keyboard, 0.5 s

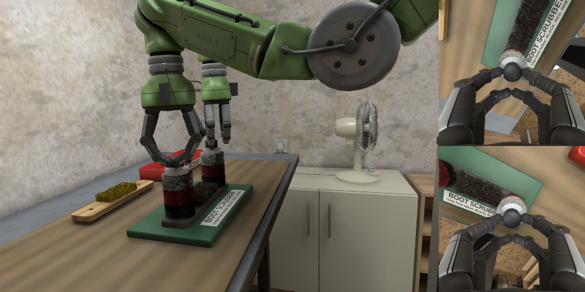R -10 116 711, 0 100 0, -9 0 100, 28, tips 19 -22 146, 18 22 146, -18 8 142, -18 -7 142. L -88 116 523, 0 100 0, 100 0 2, 28, tips 18 22 146, 18 -22 146, -18 -8 141, -18 7 141. Base. Camera 267, -1 18 98, 100 6 0

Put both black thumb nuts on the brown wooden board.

R> a7 s15 e58 z8 thumb 0 -4 1 index 0 3 0 middle 0 16 5 ring 0 -17 5 L> a15 w9 e59 z9 thumb 0 4 0 index 0 -4 0 middle 0 -17 6 ring 0 16 5
